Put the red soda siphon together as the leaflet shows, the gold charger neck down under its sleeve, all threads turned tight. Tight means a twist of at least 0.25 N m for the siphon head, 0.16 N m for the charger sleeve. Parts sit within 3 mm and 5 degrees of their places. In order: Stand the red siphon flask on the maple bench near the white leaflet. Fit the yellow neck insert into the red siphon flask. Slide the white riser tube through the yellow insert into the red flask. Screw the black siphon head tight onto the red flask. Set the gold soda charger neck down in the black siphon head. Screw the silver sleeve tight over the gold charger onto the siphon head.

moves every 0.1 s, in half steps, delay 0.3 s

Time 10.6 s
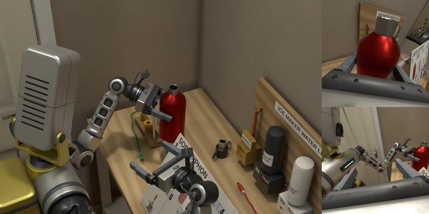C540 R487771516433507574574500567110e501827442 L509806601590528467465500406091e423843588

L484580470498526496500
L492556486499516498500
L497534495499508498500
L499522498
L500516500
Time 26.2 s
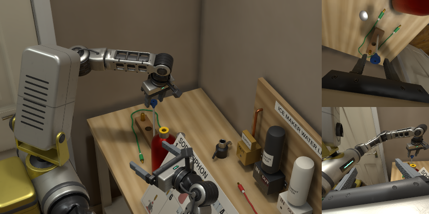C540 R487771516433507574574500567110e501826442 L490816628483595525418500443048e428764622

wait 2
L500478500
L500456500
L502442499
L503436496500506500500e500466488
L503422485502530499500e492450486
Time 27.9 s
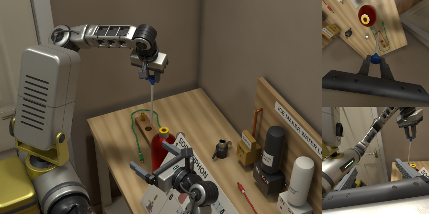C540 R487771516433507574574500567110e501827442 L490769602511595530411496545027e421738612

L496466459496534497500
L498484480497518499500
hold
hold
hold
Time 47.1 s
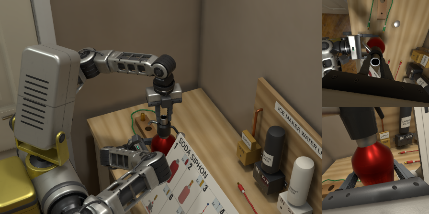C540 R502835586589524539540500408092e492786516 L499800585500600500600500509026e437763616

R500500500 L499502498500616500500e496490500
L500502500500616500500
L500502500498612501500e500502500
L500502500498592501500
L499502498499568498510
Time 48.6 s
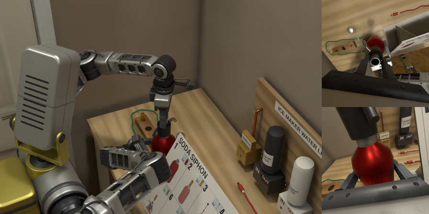C540 R502835587589524539540500408092e492786516 L500800585500600500494500400036e437764616

L500500500500382500500e497490499
L500498500501382502500
L500498500501382502500e496486497
L500500500500382500500
L500500500500382500500e495486498
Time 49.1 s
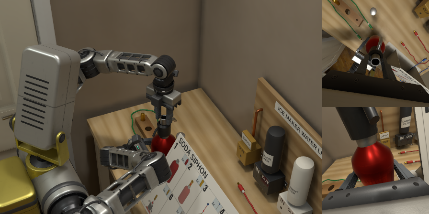C540 R502835587589524539540500408092e492786516 L500800585500600500584499445036e436762616

L500500500500382500500
L500500500500380500500
L499500498500380500500e496486497
L500500500498382501500
L500500500500382500500e495484496
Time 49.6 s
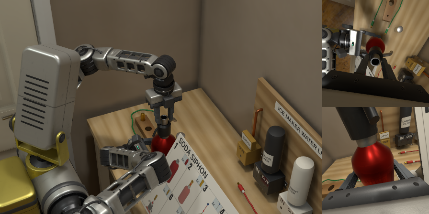C540 R502835587589524539540500408092e492786516 L500800585500600500586500551036e435758615

L500500500500382500500
L500500500500382500500
L500500500498382501500e495484496
L500500500498382501500
L500500500500380500500e494480494
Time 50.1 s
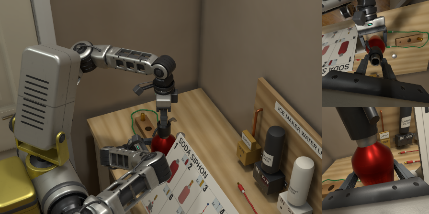C540 R502835587589524539540500408092e492786516 L500800585500600500491500600036e434755615

L500500500500380500500
L499498498500382500500
L500500500500382500500e495480491
L500500500500384500500
L500500500500392500500
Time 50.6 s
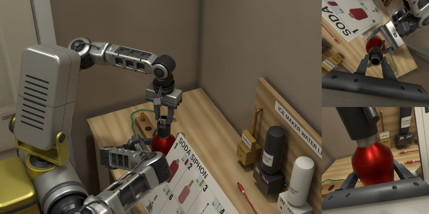C540 R502835587589524539540500408092e492786516 L500800585500600500406500535036e433750613

L498500501498406501484
L498500501500444500500e497488495
L500500500
L500500500500498500500
hold
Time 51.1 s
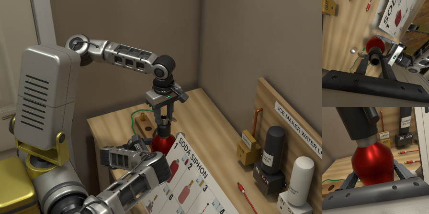C540 R502835586589524539540500408092e492786516 L499800585500600500422500438028e432746611

hold
L500500500500524500500
L500500500500552500500
L500500500500582500500
L500500500500604500500e503512505
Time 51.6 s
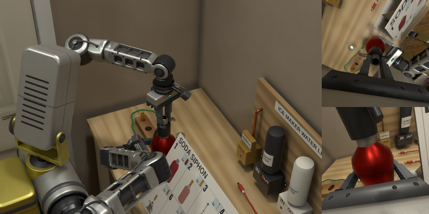C540 R502835587589524539540500408092e492786516 L499800585500600500427500432026e432745611

L500500500500612500500
L500500500500614500500
L500500500499616498500e502516508
L500500500499616498500
L500500500500616500500
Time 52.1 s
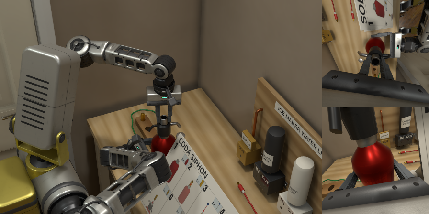C540 R502835586589524539540500408092e492786516 L499800585500600500400500504026e433749612

L500500500500616500500e503514505
L500500500499614498500
L500500500499614498500
L500500500500616500500e504512503
L499500498500616500500
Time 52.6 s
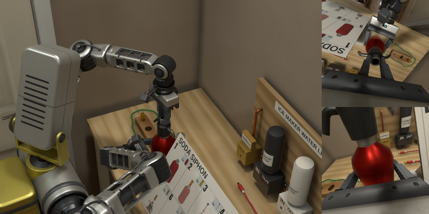C540 R502835587589524539540500408092e492786516 L499800585500600500458500591026e434754614

L500500500500616500500
L500500500500616500500e504512503
L500500500500616500500
L500500500500616500500
L500500500500614500500e503508501
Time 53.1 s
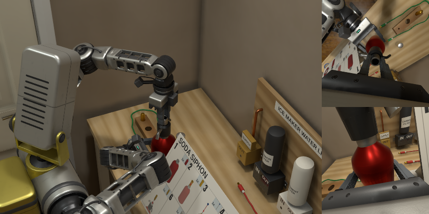C540 R502835586589524539540500408092e492786516 L499800585500600500561500579026e435758615

L500500500500614500500
L500500500500616500500
L500500500500616500500e503508501
L500500500500616500500
L500500500500616500500
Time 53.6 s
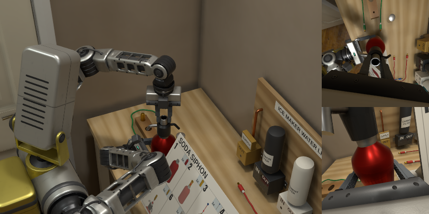C540 R502835586589524539540500408092e492786516 L499800585500600500599500483026e436761616

L500500500500616500500e503510501
L500500500500610500500
L500500500500590500500
L500500500500566500510e500500500
L500500500500536500500
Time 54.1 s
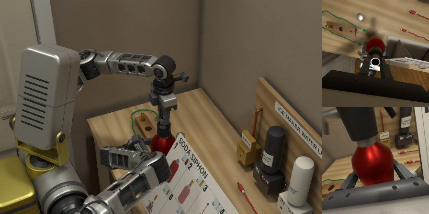C540 R502835586589524539540500408092e492786516 L499800585500600500530500405026e437764616

hold
hold
hold
hold
L499500498500476500500
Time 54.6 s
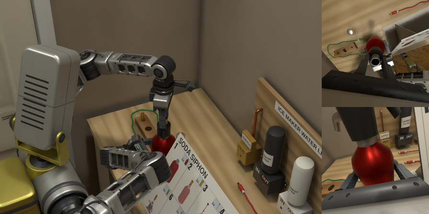C540 R502835586589524539540500408092e492786516 L499800585500600500479500402036e437764616

L500500500500448500500
L500498500500420500500
L500498500500396500500e497490499
L500500500500386500500
L500500500500386500500e496490500
L500500500500386500500
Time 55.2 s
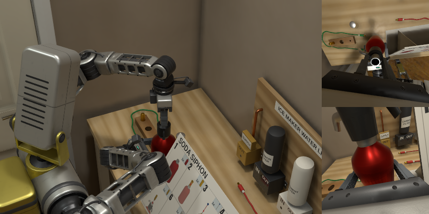C540 R502835586589524539540500408092e492786516 L499800585500600500515500401036e437764616

L500500500500384500500e496486497
L500500500500384500500
L500500500500384500500
L500500500498384501500e497490499
L500500500498386501500
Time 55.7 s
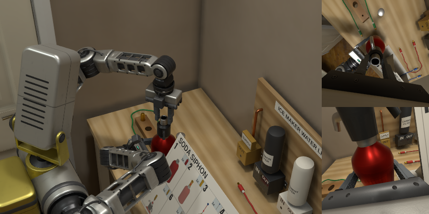C540 R502835586589524539540500408092e492786516 L499800585500600500594500467036e436761616

L500500500500386500500e496484497
L500500500500384500500
L500500500500384500500
L498500501501384502500e495486496
L500500500500386500500
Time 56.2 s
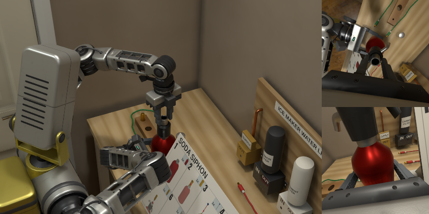C540 R502835586589524539540500408092e492786516 L500800585500600500573500568036e435758615

L500500500500386500500
L500500500498384501500e495482496
L500500500500384500500
L500498500500384500500
L500500500500386500500e496484493
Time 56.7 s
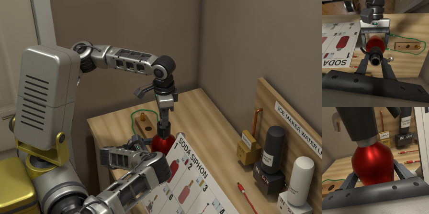C540 R502835586589524539540500408092e492786516 L499800585500600500473500596036e434755615

L500500500500386500500
L499500498500384500500
L500500500500384500500e496480493
L500500500500390500500
L500500500500410500500
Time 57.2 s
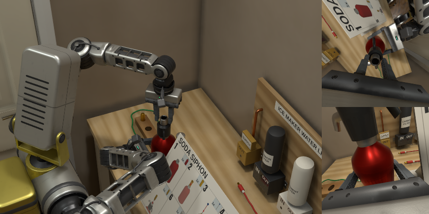C540 R502835586589524539540500408092e492787516 L499800585500600500402500521036e433750613

L500500500500434500484
L501500502500464500500
L500500500
hold
hold
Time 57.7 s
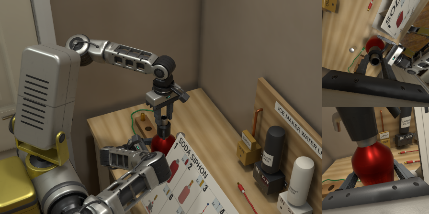C540 R502835586589524539540500408092e492786516 L499800585500600500423500436034e432746611

hold
L500500500500524500500e499498498
L500500500500552500500
L500500500500582500500
L500500500500604500500e502516508
L500500500500612500500
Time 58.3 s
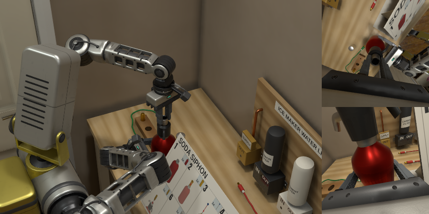C540 R502835586589524538540500408092e492786516 L499800585500600500422500438026e432746611

L500500500500614500500
L500500500500616500500e502516508
L500500500500616500500
L500500500500616500500
L500500500500616500500e502514504
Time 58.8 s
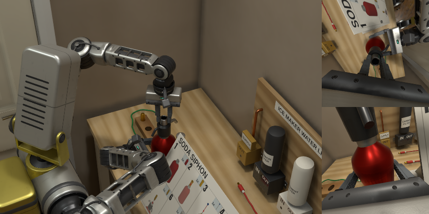C540 R502835586589524538540500408092e492786516 L499800585500600500403500526026e433751613

L500500500500614500500
L500500500500614500500
L500500500500616500500e502510504
L500500500500616500500
L500500500500616500500
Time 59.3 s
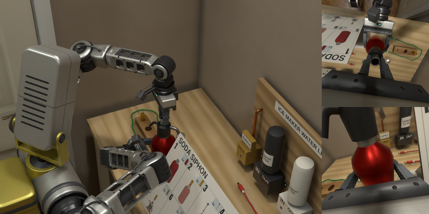C540 R502835586589524539540500408092e492787516 L500801585500600500479500598026e434755615

L500500500500616500500e504512503
L500500500500614500500
L500500500500614500500
L500500500500616500500e503508501
L500500500500616500500
